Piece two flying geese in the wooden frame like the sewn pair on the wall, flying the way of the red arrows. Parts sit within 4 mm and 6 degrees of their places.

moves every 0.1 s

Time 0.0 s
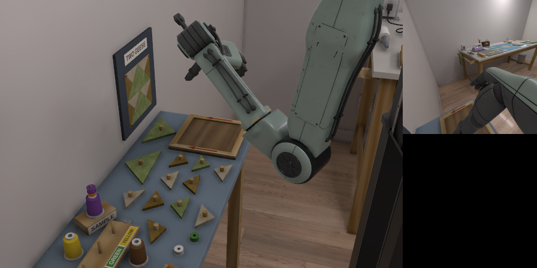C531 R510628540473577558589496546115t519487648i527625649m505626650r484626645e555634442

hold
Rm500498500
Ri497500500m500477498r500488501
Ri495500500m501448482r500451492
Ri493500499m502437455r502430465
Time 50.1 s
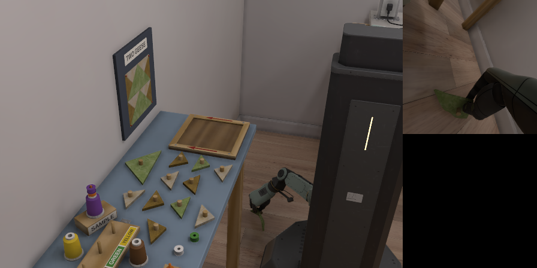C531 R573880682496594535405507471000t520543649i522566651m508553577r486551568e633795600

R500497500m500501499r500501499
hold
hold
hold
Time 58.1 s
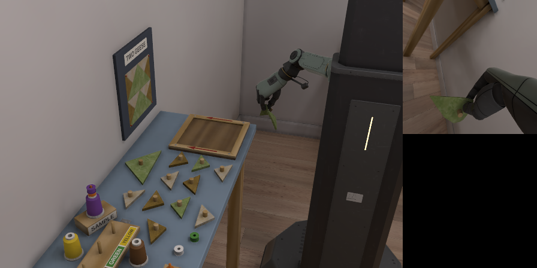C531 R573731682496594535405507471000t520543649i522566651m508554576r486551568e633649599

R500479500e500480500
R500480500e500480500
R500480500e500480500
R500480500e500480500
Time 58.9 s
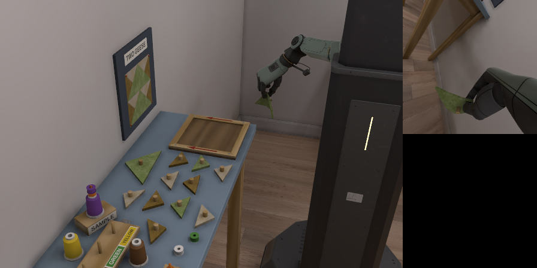C531 R573717682496594535405507471000t520543649i522566651m508554576r486551568e633633600

hold
hold
hold
hold
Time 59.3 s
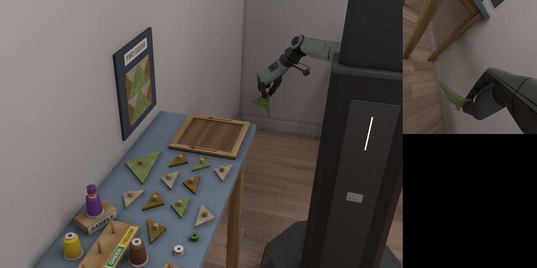C531 R573717682496594535405507471000t520543649i522566651m508554576r486551568e633633600

R500498499
R499496498500501499500
R497492496500502498500
R495486494500504498500
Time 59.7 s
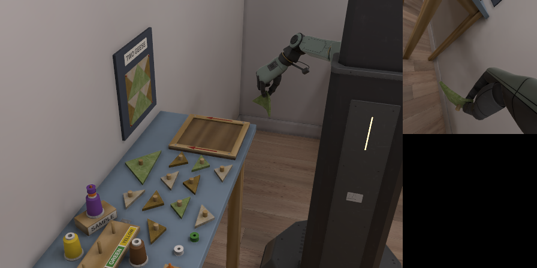C531 R573715681499594535404509473000t520543649i522566651m508554576r486551568e633633598

R494480491500506497500
R492475488500507496500
R490469486500509495500
R488465484500510494500
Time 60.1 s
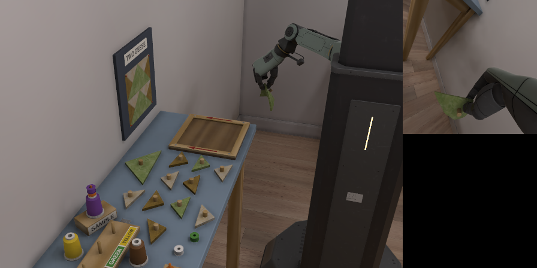C531 R569702675509593534402515485000t520543649i522566651m508554576r486551568e635634591

R487462483500511493500
R487461482499512493500
R487461482499512493500
R487461482499511493500
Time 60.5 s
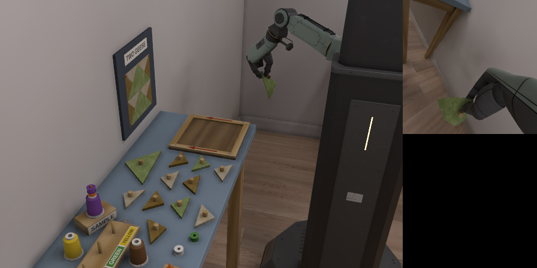C531 R564685667525592531403526502000t520543649i522566651m508554576r486551568e634635588

R487460483499511493500
R487461483500512493500
R487463483500511493500
R487464484499511494500
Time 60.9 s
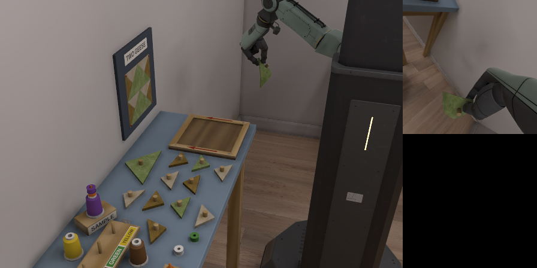C531 R559667659539588526408535519000t520543649i522566651m508554576r486551568e628634590

R489469486499510494500
R491473488499508495500
R493479491499506496500
R495485494499504497500
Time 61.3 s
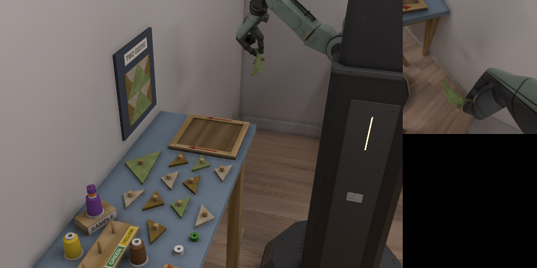C531 R556657654547586521413540529000t520543649i522566651m508554576r486551568e620632594

R497491496499502498500
R498495498500501499500
R499498499500501499500
hold
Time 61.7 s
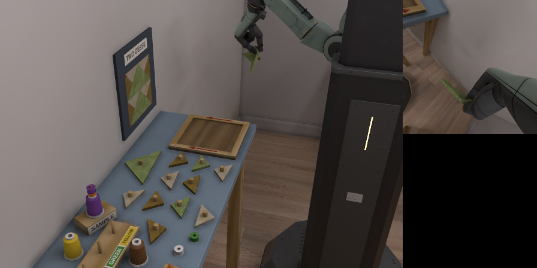C531 R555654653549585519415542531000t520543649i522566651m508554576r486551568e617631595

hold
hold
B496500500
B489500501
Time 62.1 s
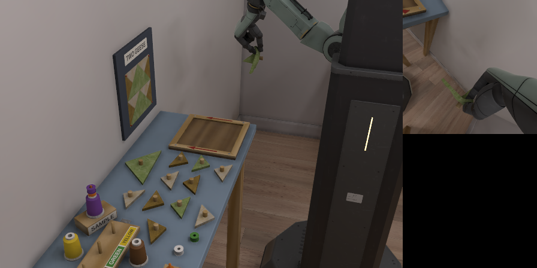C531 R555655653549585519415542531000t520543649i522566651m508554576r486551568e617631595

B480500501
B473500502
B466500503
B459500503
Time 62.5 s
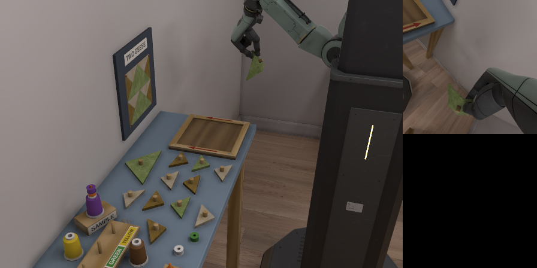C531 R551655641549585519415542530000t520543649i522566651m508554576r486551568e613631584

B453500503
B449500503
B445500504
B442500504
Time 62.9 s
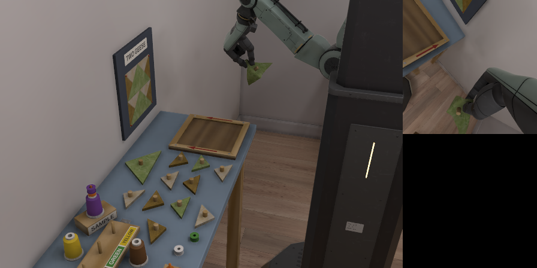C531 R543655616549585519414542529000t520543649i522566651m508554576r486551568e606631562

B440500504
B439500504
B439500504
B441500504
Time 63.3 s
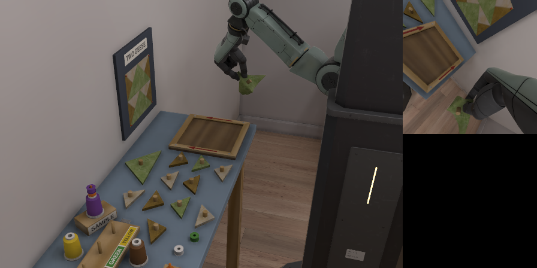C531 R534654589549585520414542529000t520543649i522566651m508554576r486551568e598631536

B443499504
B446499504
B450500501
B456500500
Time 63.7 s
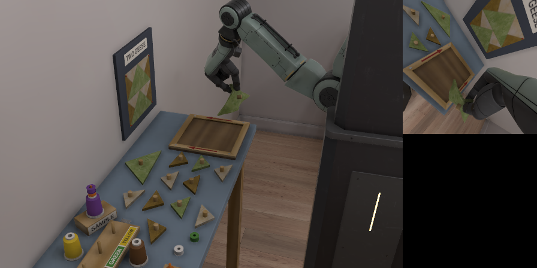C531 R527654567549585521414542528000t520543649i522566651m508554576r486551568e591631512

B462500502
B469500503
B476500502
B483500501
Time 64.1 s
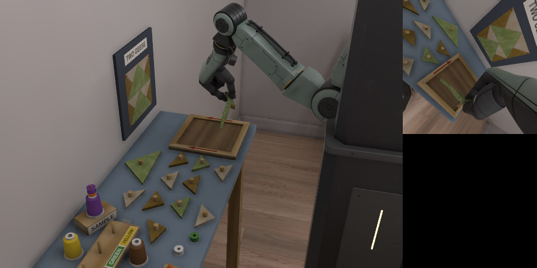C531 R522654552548585521414542527000t520543649i522566651m508554576r486551568e587631498

R501500502 B491500500
hold
hold
R500502501
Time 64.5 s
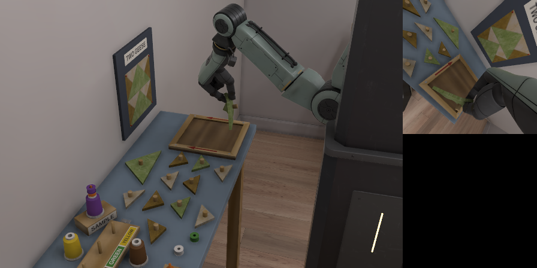C531 R522654551548585521414542527000t520543649i522566651m508554576r486551568e586631496

R500503500500500499500
R500506498499500497500
R499510499498500495500
R499515500498500494500
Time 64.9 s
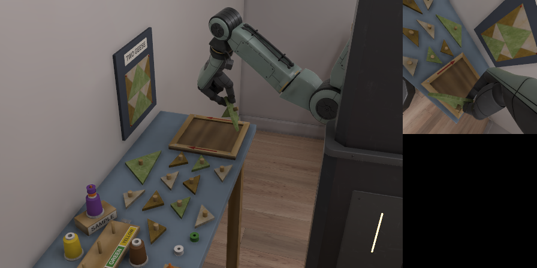C531 R522658551553583519416548526000t520543649i522566651m508554576r486551568e585631497

R499517501498500493500
R498518500498500493500
R498518498497500493500
R499515498498500494500
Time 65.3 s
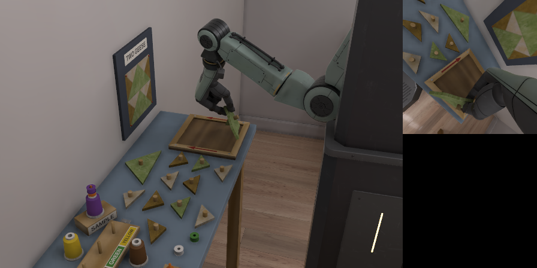C531 R522666551562577516422558524000t520543649i522566651m508554576r486551568e581629498

R500511500499500495500
R500508500499500497500
R500504500499500499500
R500501500
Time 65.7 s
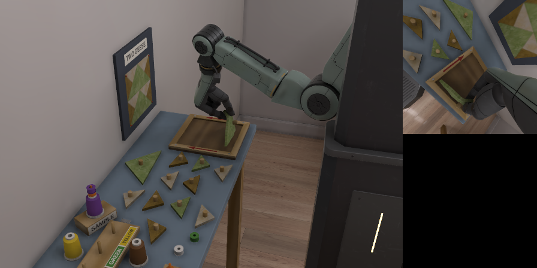C531 R522669551565574515425562524000t520543649i522566651m508554576r486551568e580629499

hold
hold
R500500500
hold
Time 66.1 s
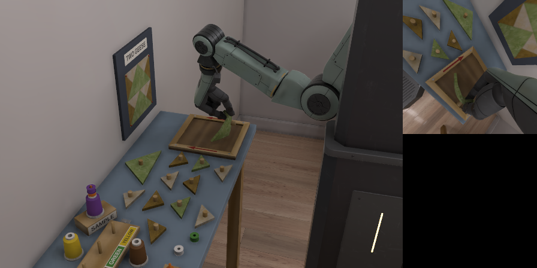C531 R522669551565574515425561524000t520543649i522566651m508554576r486551568e580629499

R500500499
hold
hold
hold
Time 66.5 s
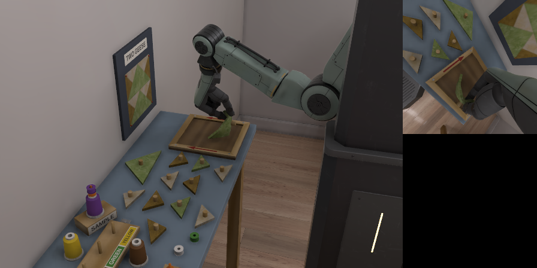C531 R522669550565574515425561524000t520543649i522566651m508554576r486551568e580629499

hold
hold
hold
hold
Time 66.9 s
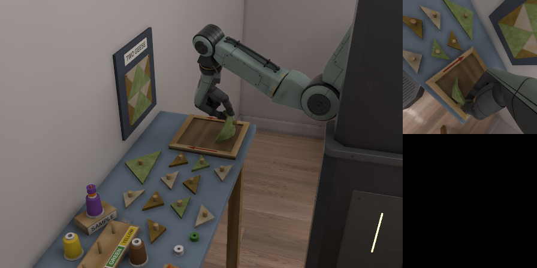C531 R522669550565574515425561524000t520543649i522566651m508554576r486551568e580629499

hold
hold
hold
hold
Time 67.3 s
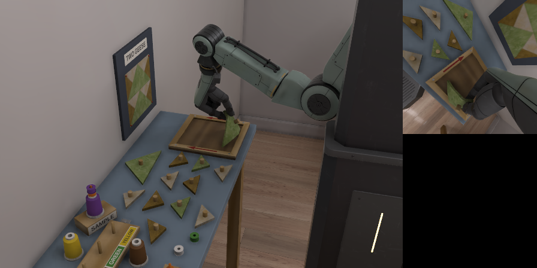C531 R522669550565574515425561524000t520543649i522566651m508554576r486551568e580629499

hold
hold
hold
hold
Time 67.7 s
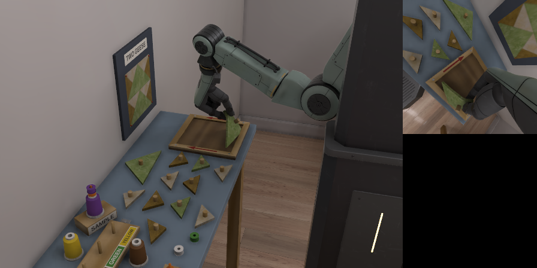C531 R522669550565574515425561524000t520543649i522566651m508554576r486551568e580629499

hold
hold
hold
R499501500
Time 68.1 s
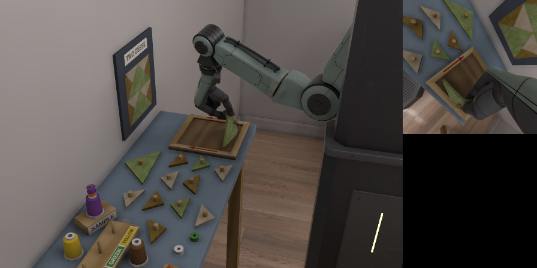C531 R522669550565574515425561524000t520543649i522566651m508554576r486551568e580629499

R498503500500499499500
R496506501
R494510502500500499500
R492512502499500498500
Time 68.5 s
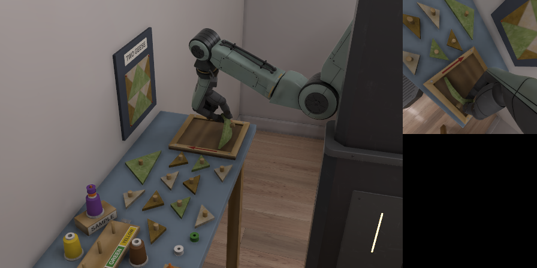C531 R520672551567573515426563523000t520543649i522566651m508554576r486551568e578628499

R490513502499500498500
R487513503499500498500
R486513504499500498500
R486513504499500497500
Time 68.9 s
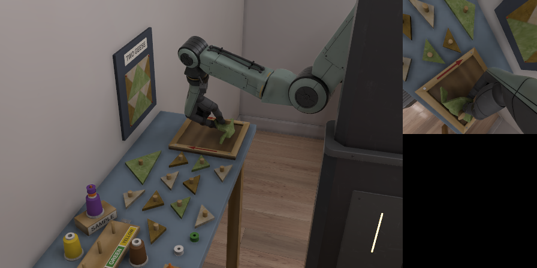C531 R514678552570570514429567522000t520543649i522566651m508554576r486551568e572625502

R485513504499500497500
R485510504500500498500
R486507504500500498500
R488504503499499498500
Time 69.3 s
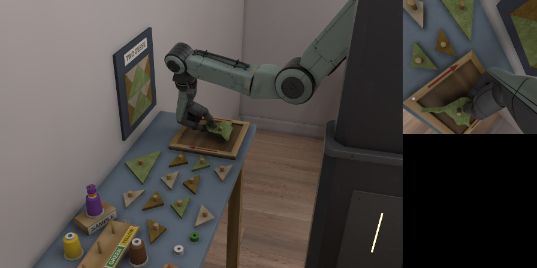C531 R508682554573567513432570521000t520543649i522566651m508554576r486551568e564621505

R489501503499499499500
R491500503500500499500
R494500502500500499500
R496500501
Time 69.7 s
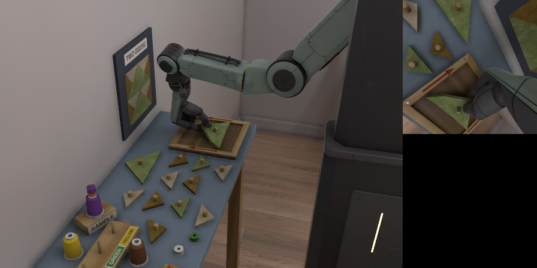C531 R504682555575565513434572521000t520543649i522566651m508554576r486551568e558617507

hold
hold
hold
Rt500504499i501496499
